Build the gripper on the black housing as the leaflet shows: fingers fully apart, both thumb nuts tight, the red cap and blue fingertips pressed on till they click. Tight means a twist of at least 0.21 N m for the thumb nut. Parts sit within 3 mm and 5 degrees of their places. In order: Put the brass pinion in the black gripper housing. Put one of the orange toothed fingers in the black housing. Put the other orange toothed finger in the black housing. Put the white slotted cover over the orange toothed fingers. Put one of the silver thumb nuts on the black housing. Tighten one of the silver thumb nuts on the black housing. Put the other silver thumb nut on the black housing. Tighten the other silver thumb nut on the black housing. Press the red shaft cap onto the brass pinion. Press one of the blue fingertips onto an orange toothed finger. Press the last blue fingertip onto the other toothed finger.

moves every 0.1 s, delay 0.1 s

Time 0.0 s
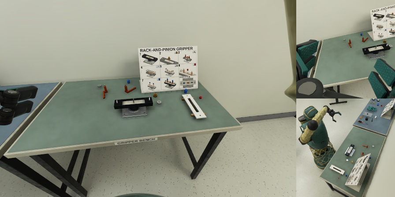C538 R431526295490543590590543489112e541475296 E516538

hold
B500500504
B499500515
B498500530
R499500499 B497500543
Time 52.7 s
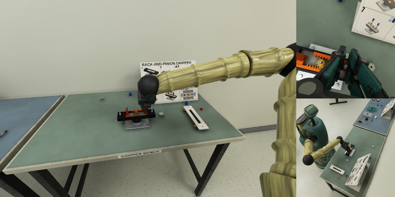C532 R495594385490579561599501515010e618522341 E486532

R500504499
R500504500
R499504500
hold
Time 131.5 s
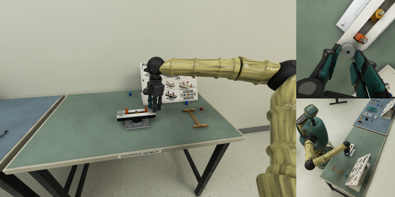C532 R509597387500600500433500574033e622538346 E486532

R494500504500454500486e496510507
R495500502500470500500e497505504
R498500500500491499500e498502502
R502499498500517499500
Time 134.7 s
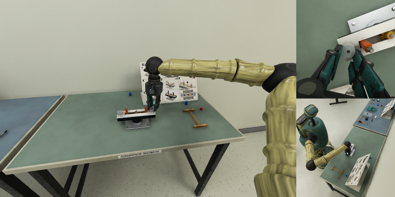C532 R508598388500600500421500562025e622540347 E486532

R505500493500551499490e504493494
R503500492500550500500e504494494
R502500491500550500500e501491495
R500500491500550500500e500489495
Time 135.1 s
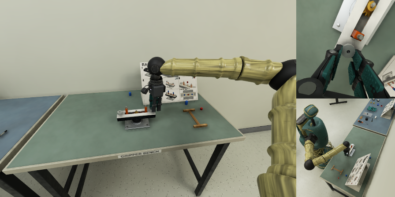C532 R510598384500600500488500599025e623536344 E486532

R498500492500549500500e499489496
R497500492500548500500e498489496
R496500493500549500500e496489497
R495500494500546500510
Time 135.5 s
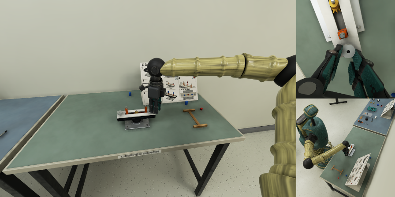C532 R509598381500600500559500581025e623531343 E486532

R496500496500530500508
R498500498500509500500
R502500502500483500500
R504500505500461500500
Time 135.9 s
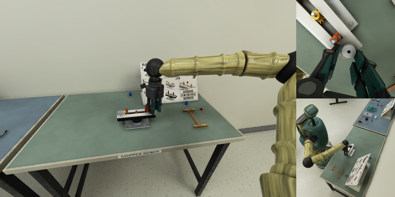C532 R509598381500600500570500571033e622529342 E486532

R503500507500452500500
R502500507500452500500
R501500507500452500500e502514505
R500500507500450500500e500514506
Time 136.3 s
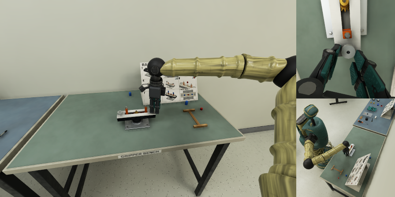C532 R510598384500600500505500600033e624535344 E486532

R499500507500449500500e498512506
R497499507500449500500e498510506
R495500507500450500500e495509507
R494500506500450499500e494508508
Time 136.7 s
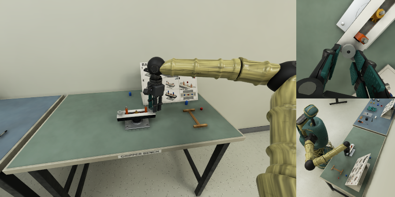C532 R509597387499600500433500574033e622539347 E486532

R494500504500454499500
R496500502500472500500
R498500500
hold
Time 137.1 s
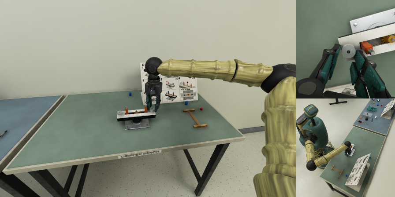C532 R507598388500600500408500538033e621542349 E486532

R499499499500500500500
hold
R500500500500500500486
R500500500500498500500
R500500500500500500500
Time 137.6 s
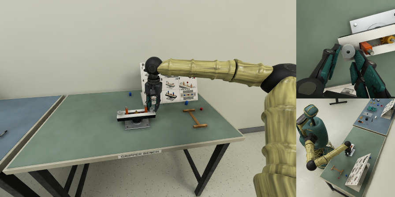C532 R507598388500600500407500538028e621541349 E486532

R502500498500519500500
R505500496500539500500
R505500494500548500500
R505500493500550500490e504494494
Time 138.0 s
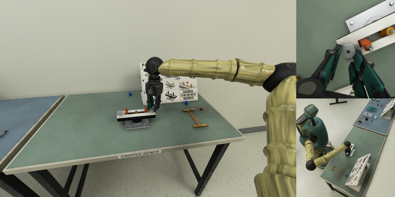C532 R509598387500600500428500569027e622539346 E486532

R503500492500550500500e504494494
R502500492500550500500e502491494
R500500491500550500500e502489494
R499500491500550499500e499489496
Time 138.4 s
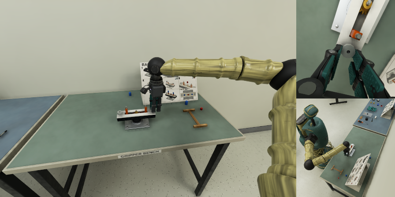C532 R510598384500600500497500600026e624535344 E486532

R497500492500548499500e499488496
R496500493500549500500e497488496
R495500494500546500510e496488497
R496500496500530500507
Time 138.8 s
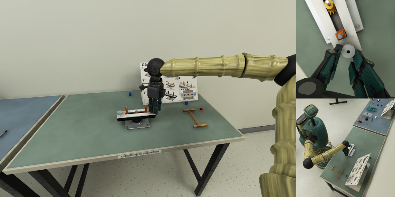C532 R509598381500600500566500575027e622530342 E486532

R499500499500510500500
R502499502500483500500
R504499504500461500500
R503500506500453500500
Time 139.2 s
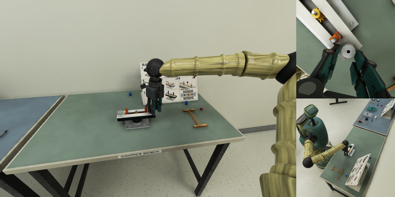C532 R509598381500600500564500577034e623531343 E486532

R502500507500451500500
R501500507500451500500e502514505
R500500507500452500500e501514506
R499500508500452500500e499512506
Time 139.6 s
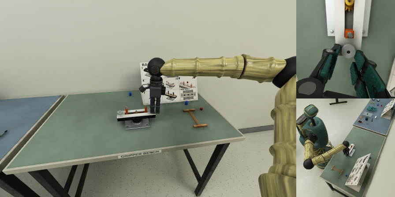C532 R510598384500600500495500600034e624536345 E486532

R497500507500451500500e497509506
R495500506500450500500e497509506
R494500505500450500500e495509507
R494500505500452500485e494508507
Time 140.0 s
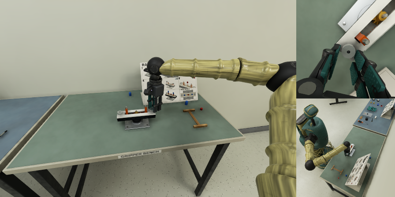C532 R509598387500600500427500569034e622540347 E486532

R495499503500468500500
R498500500
R502500498501515500500
R505500496501537500500
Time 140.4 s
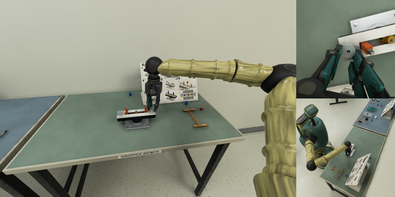C532 R508598388500600500408500540025e621541348 E486532

R505500494500548500500
R505500493500551500490e504493494
R503500492500551500500e504493494
R502500491500551500500e502491494
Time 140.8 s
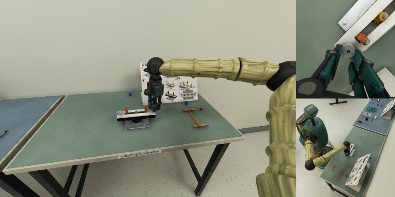C532 R510598386500600501457499590025e623537345 E486532

R500500491500551500500e501490495
R499500491500550500500
R497500492500549500500
R496500492500549500500
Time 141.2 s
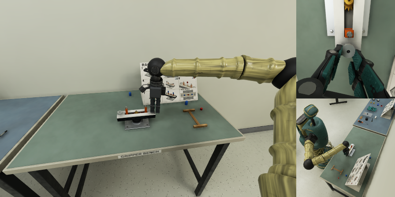C532 R510598382500600501532499595025e623532343 E486532

R495500493500547500510
R496500496500532500508e497494499
hold
R502501502500485500500
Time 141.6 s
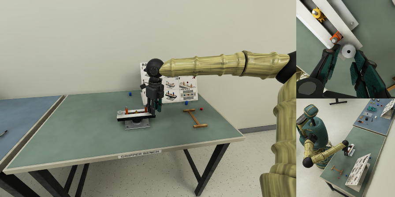C532 R509598380500600500578500563033e622529342 E486532

R504500504500462500500
R503499506499453500500
R502500507499452500500
R501500507500451500500e502514505
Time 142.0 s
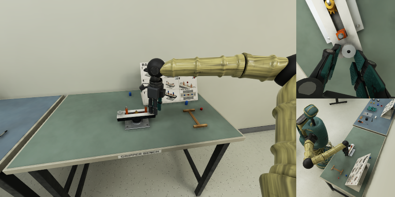C532 R510598382500600500534500594033e623533344 E486532

R500500507500451500500
R499500507500452500500
R497500507500451500500
R496500507500450500500
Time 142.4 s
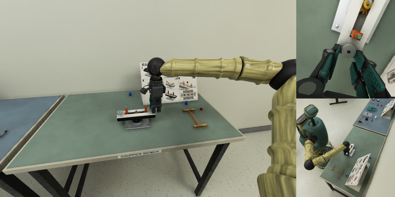C532 R510598385500600500461500592033e623538346 E486532

R494500506500450500500e497511507
R493500504500452500486
R495500503500466500500
R498499501500486500500
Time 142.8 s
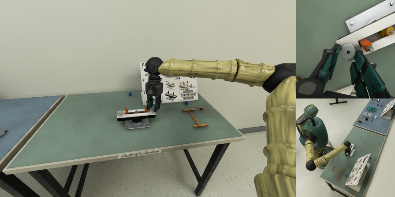C532 R508598388500600500410500543028e621541348 E486532

R502499498500512500500
R505499496500535500500
R506499494501547500500e505494494
R505499493500551500490
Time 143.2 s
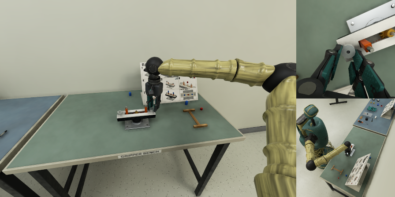C532 R509598387500600500425500566026e622540347 E486532

R504500492500551500500
R503500491500551500500
R501500491500551500500
R499500491500550500500e500491496
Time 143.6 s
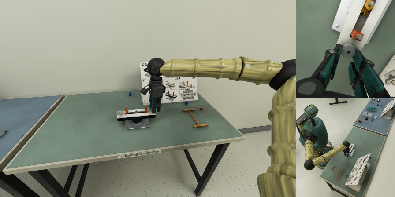C532 R510598384500600501493499600026e624535344 E486532

R498500492500549500500e500491496
R497500492500549500500e497489496
R496500493500548500500e496488497
R497500495500532500500
